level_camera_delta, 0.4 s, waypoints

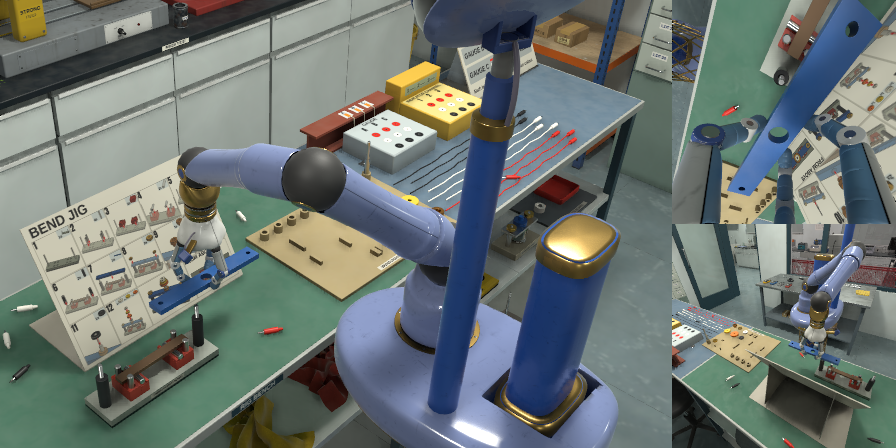R -204 1067 1313, 0 100 2, -75 -1 66, 47, tips 0 -31 146, 26 17 149, -27 17 149. Base. Camera 1218, 3 58 82, 100 -5 0

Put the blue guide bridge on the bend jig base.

R419492370499499501485t500507498i498495499m501496499 B500500500
